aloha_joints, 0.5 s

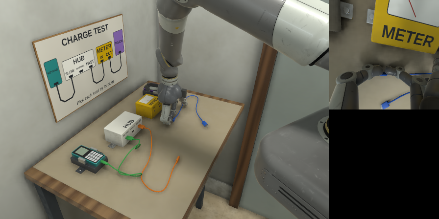R joints -29 63 -34 91 35 46 11, 657 39 5, 3 -4 -100, 64 -77 5, 3, tips 0 -15 158, 30 125 157, 0 12 160, -30 121 160. Torso joints 849. Base. Camera -57 481 591, 73 -42 -54, -51 -86 0
[-0.512, 1.108, -0.602, 1.582, 0.619, 0.803, 0.196, 0.02, 0.000, -0.015, 0.158, 0.030, 0.125, 0.157, 0.000, 0.012, 0.160, -0.030, 0.121, 0.160, 0.849, 0.000, 0.000, 0.000]

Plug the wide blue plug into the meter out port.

[-0.501, 1.078, -0.597, 1.669, 0.674, 0.747, 0.129, 0.03, 0.000, -0.015, 0.158, 0.030, 0.125, 0.157, 0.000, 0.012, 0.161, -0.030, 0.126, 0.156, 0.850, 0.000, 0.000, 0.000]
